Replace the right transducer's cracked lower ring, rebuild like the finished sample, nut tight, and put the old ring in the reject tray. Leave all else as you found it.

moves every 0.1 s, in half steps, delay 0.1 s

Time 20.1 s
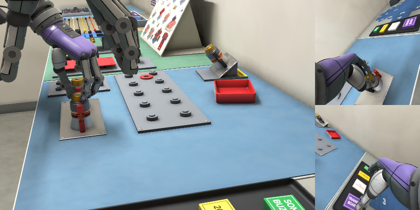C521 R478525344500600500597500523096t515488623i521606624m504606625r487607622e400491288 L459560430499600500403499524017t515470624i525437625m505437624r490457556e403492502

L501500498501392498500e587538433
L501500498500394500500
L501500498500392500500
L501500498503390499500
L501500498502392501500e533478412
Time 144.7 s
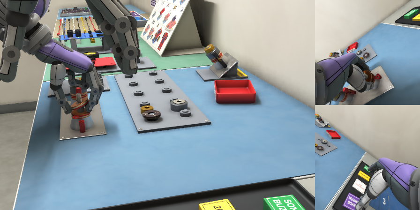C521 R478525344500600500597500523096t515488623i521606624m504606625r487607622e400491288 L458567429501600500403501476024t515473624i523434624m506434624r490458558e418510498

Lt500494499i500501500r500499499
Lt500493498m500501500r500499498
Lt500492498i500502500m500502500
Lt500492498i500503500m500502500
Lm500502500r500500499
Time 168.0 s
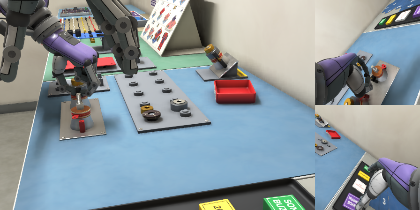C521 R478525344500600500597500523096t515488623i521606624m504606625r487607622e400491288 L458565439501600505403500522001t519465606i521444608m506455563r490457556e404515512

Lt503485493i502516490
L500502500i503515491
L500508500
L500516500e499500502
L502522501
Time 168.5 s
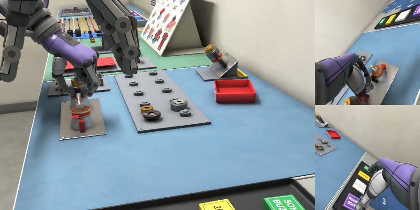C521 R478525344500600500597500523096t515488623i521606624m504606625r487607622e400491288 L458566438502600505403500523001t521466606i519445608m506455563r490457556e404515512

L502520501
L500514500
hold
L500504500
L498498499
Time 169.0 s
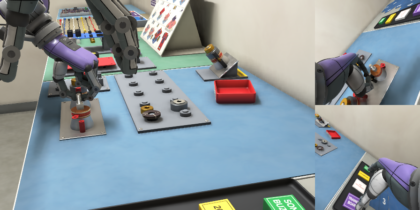C521 R478525344500600500597500523096t515488623i521606624m504606625r487607622e400491288 L458567438502600505403501522000t521465605i519445608m506455563r490457556e404516512

L500498500500500500500
hold
hold
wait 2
Lt500493497i501508495
Lt499500500i500501500
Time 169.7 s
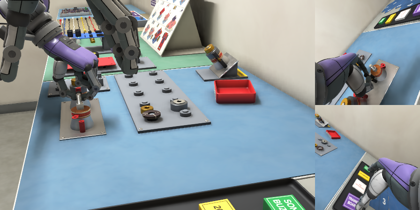C521 R478525344500600500597500523096t515488623i521606624m504606625r487607622e400491288 L458567438502600505403501522000t521465606i519445608m506455563r490457556e404515512

Lt500501500i500499500
Lt500501500i500499500
Lt500502500i500498499
L500500500t500503500
Lt499506501i499493499m500501504r500502504
Lt498504500i499494500m500502507r500501505
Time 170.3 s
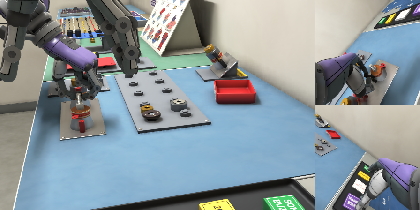C521 R478525344500600500597500523096t515488623i521606624m504606625r487607622e400491288 L458567438502600505403501522006t521469606i518441608m506455563r490457556e404515512

Lt498501500m500502507r500501505
Lt498498500m500500506r500501505
Li500501500m500499504r500501504
Li500501500m500499503r500501504
hold
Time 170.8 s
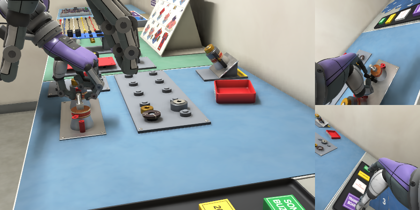C521 R478525344500600500597500523096t515488623i521606624m504606625r487607622e400491288 L458567438502600505403501522009t518470607i518436608m507457573r490459564e404515512

hold
L500490500
L500474500
L498470499497500501500m500500501
L499478497492498503500
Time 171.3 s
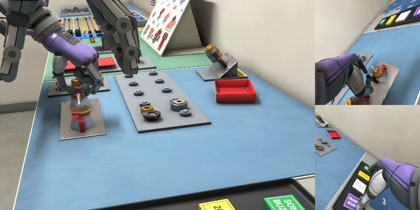C521 R478525344500600500597500523096t515488623i521606624m504606625r487607622e400491288 L458563438502600505403501522009t518470607i518436608m507457574r490460566e404514512

L499488497490498502500
hold
hold
hold
Lt500495500i501505500
L500500500
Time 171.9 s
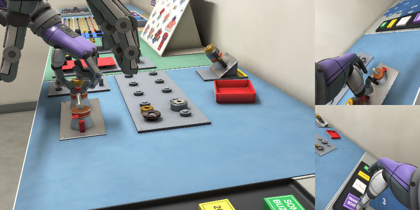C521 R478525344500600500597500523096t515488623i521606624m504606625r487607622e400491288 L458561438500600500402500522008t518470607i518437608m507457574r490460566e402514512

Li501505500
Li500505500
Lt500499500i500505500
Lt500498500i500505500
Lt500497500i501505500
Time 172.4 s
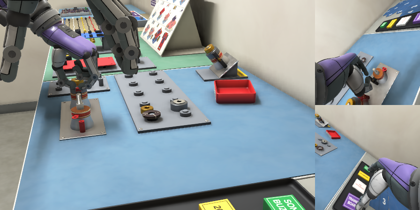C521 R478525344500600500597500523096t515488623i521606624m504606625r487607622e400491288 L458561438500600500402500522000t518465607i519445608m507457574r490460566e402514512

Lt500497499
L500504500t500497499i500502499
L500512500t500496500
L500518500t500496500
L500520500t500498500
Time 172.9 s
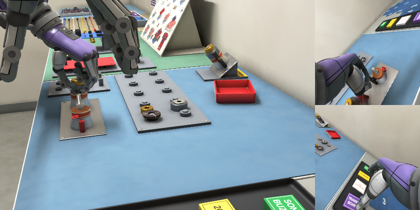C521 R478525344500600500597500523096t515488623i521606624m504606625r487607622e400491288 L458563438501600500402500522000t518461607i519448608m507457574r490460566e402514512

L498524499t501498498i501504498m500500499r500500499
L499530502t501493496i501508496m500500497r500500497
L500524500t502489493i503512493
L498516499i501511494m500500497r500500497
Lt502489495i500509495m500500497r500500497
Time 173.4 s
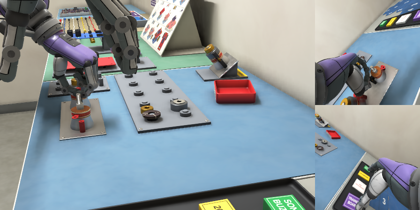C521 R478525344500600500597500523096t515488623i521606624m504606625r487607622e400491288 L458566437501600500402501522000t517460604i521450606m507456572r490460563e403517513

Li502510495m500500497r500500497
Lm500500497r500500497
L498504504t503491496i502508496r500500499
L498484504t502499500i500498499m500500502r500500502e496486498
L499460508t501509501i498487501r500500506e488476502
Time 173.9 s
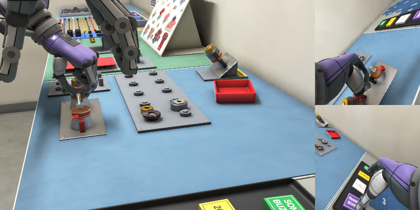C521 R478525344500600500597500523096t515488623i521606624m504606625r487607622e400491288 L458565438500600500402500522000t516460605i520450606m507456568r490460560e403516513

L498440514t501513502i498483501r500500506e481472505
L496448540500502500500m499500502e459486519
L492472575499510502500t500506501m499500502e430510537
L487498597499514502500m500500504e410532547
L487512607500514500500t500501499e403540543
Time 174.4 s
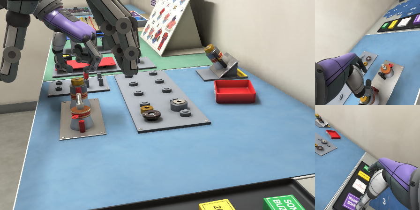C521 R478525344500600500597500523096t515488623i521606624m504606625r487607622e400491288 L456555449500600500403500526013t517473607i517433607m506456572r490460566e393513517

L487518606500514500500e408538532
L487520607500516500500e412534523
L486520609500516500500
L487518607502514501500
L488518599502512501500
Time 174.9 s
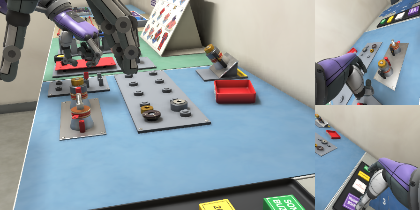C521 R478524344500600500597500523096t515488623i521606624m504606625r487607622e400491288 L453559478500600499408500539014t518473606i517433607m506456574r490460566e369523525

L489516582502512501500
L493518562501510498500
L497522533
L499520513
hold
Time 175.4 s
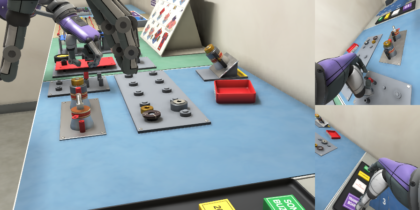C521 R478525344500600500597500523096t515488623i521606624m504606625r487607622e400491288 L450565495501600499411501546014t518473606i517433607m506456574r490460566e359527526

hold
hold
hold
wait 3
L500514500
L502528501
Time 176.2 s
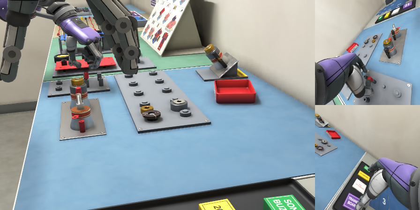C521 R478525344500600500597500523096t515488623i521606624m504606625r487607622e400491288 L451565495501600500411501546014t518473606i517433607m506456574r490460566e359527526

L501532503
L500528500
L498516499
hold
hold
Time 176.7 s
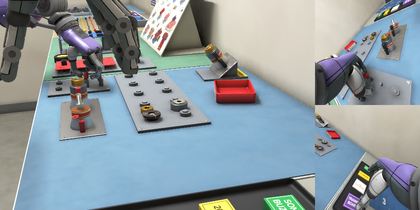C521 R478525344500600500597500523096t515488623i521606624m504606625r487607622e400491288 L451572495501600500411501546014t518473606i517433607m506456574r490460566e358529526

hold
Lt500495500i500505500
hold
Li501505500
Li501505500
Lt500499500i501505500
Lt500498500i500505500
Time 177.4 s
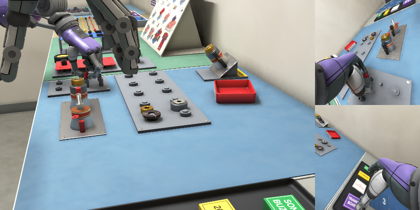C521 R478525344500600500597500523096t515488623i521606624m504606625r487607622e400491288 L451572495501600500411501546005t518468606i518439608m506456574r490460566e358529526

Lt500497500i500505500
Lt500496500i500502500
Lt500499499i500502499m500500499
Lt500496497i501505496m500500497r500500497
Lt501493496i502509495
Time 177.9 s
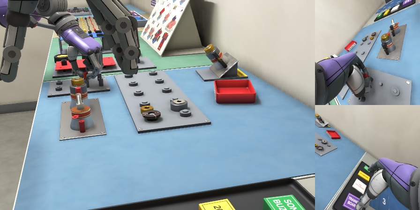C521 R478525344500600500597500523096t515488623i521606624m504606625r487607622e400491288 L451572495501600500411501546001t517466607i518443608m507456574r490460566e358529526

Lt501492496m500500497r500500497
Lt501492496i502510495m500500497r500500497
Lm500500497r500500497
Lm500500497r500500497
Lm500500497r500500497
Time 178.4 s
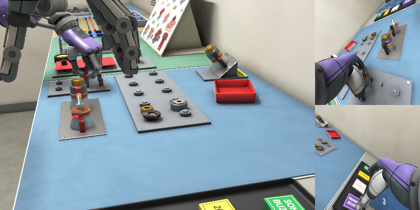C521 R478525344500600500597500523096t515488623i521606624m504606625r487607622e400491288 L451572495501600500411501546001t518466606i519443608m507456569r490459561e358529526

L500488500
L500464500m500500497r500499498
L501442498
L499434491t501495498i501507496m500500497r500499498
L504436471t500497499i500505497m500499498r500499499
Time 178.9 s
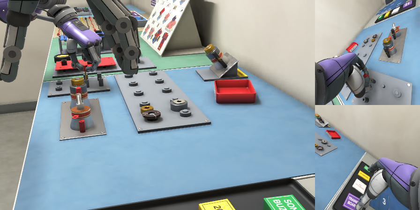C521 R478525344500600500597500523096t515488623i521606624m504606625r487607622e400491288 L451565495501600500411501546001t518465606i519443608m507456565r490459557e359528526

Re498500499 L507446444e533476499
L509460417m500499500
L511476398t501497499
L512490390499500502500t501496498i501506496r500499500
L513492388t501495498i502507496e569470486
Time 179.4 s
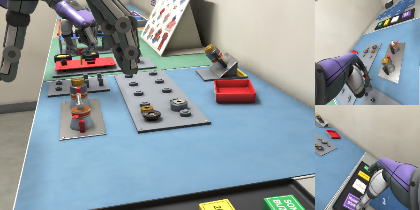C521 R478525344500600500597500523096t515488623i521606624m504606625r487607622e400490288 L452553478500600500411500546001t518466606i518443608m507455563r490458556e368522525

L511492387t501494498i502508496e574464479
L511490387t501493497i502508495
L513490388t501492496i501509494r500500499
L512492390t501491496i501510494
L511496392e583464448
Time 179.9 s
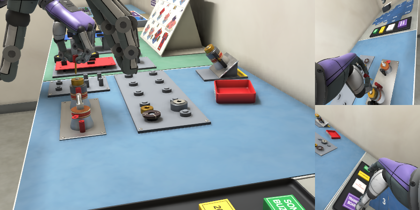C521 R478525344500600500597500523096t515488623i521606624m504606625r487607622e400490288 L456550448500600500411500546001t518466606i520444608m507455563r490457556e390513518

L511506398e576468445
L509522419t501494498i500507496m500500499e561484454
L505542448
L501546477t501493497i500508495
L499542491
